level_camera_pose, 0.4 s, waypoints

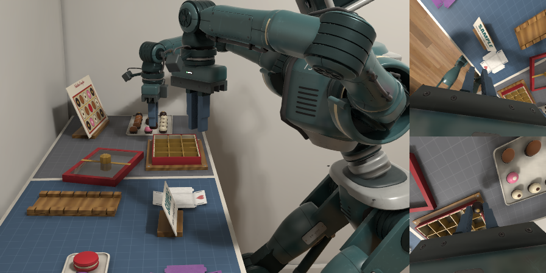R -150 394 1422, 0 100 2, 10 -2 99, 25. L -9 262 929, 1 100 -1, -72 1 70, 16. Base. Camera 467, 1 30 96, 100 -2 0
R463599606500600502510498599025 L498566482501600499428501570016 B500500500

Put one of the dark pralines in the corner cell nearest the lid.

R469599570500600501495499600024
